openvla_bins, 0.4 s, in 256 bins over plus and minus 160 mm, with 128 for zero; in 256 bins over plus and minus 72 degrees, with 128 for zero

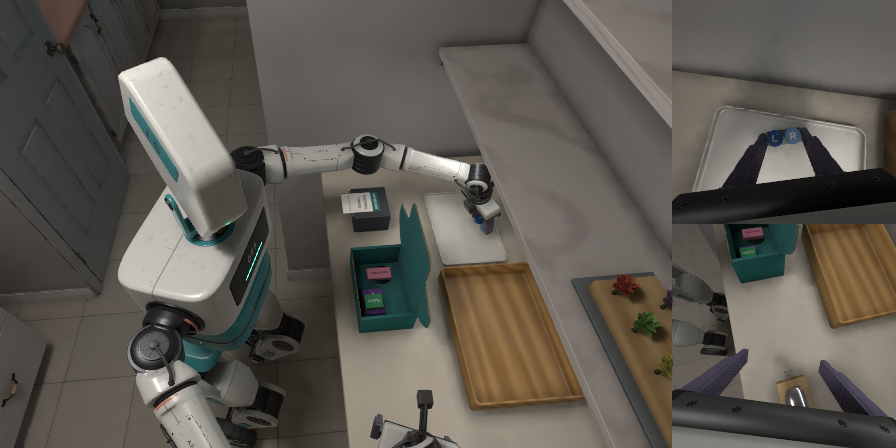R 155 423 868, 10 28 95, 96 24 -17, 128. L 458 -6 1340, 32 45 83, 39 74 -55, 61. Base. Camera 1089, 1 -60 -80

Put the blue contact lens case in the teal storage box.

128 128 128 128 128 128 255 111 116 101 128 130 128 101 128 128 128
